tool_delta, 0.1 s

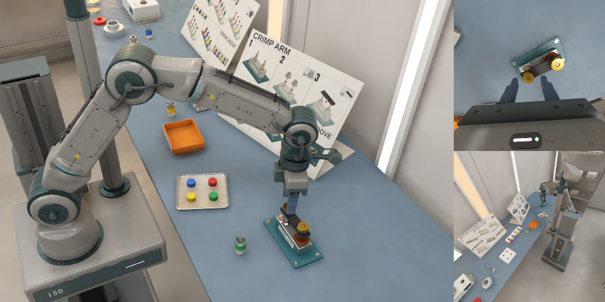R 152 817 765, -1 100 0, 4 0 -100, 46. Base. Camera 929, 0 65 76, 100 0 0

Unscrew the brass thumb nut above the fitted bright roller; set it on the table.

R501498521 B500500500
